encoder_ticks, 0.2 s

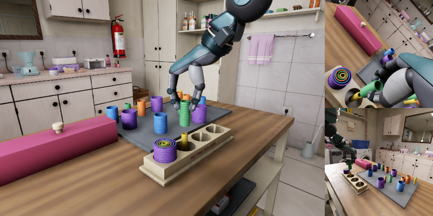R joints -12 44 141 -42 0, 431 93 143, 0 0 -100, 98 21 0, 18, tips 15 29 124, 24 62 125, 6 62 125. Torso joints 808. Camera 138 417 274, 72 -62 -30, -66 -75 -2
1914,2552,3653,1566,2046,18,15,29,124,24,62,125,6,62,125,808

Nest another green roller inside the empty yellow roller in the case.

1913,2555,3650,1567,2048,3,16,38,122,23,58,124,6,58,124,808
